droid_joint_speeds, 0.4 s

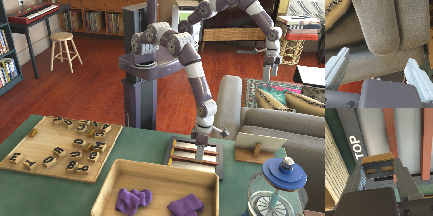R joints 17 57 20 65 -4 36 137, 532 -344 90, 2 -5 -100, -48 88 -5, 49. L joints 6 41 5 84 1 41 -6, 569 235 258, 16 0 -99, 0 -100 0, 94. Torso joints 798. Base. Camera 974 -1157 895, -53 66 -54, 77 64 3

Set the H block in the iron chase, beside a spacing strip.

[-0.15, 0.51, -0.26, -0.55, 0.01, 0.31, 0.12, 0.59, 0.00, -0.01, 0.00, 0.01, 0.00, -0.01, 0.00, 0.00, 0.000, 0.000, 0.000, 0.000]
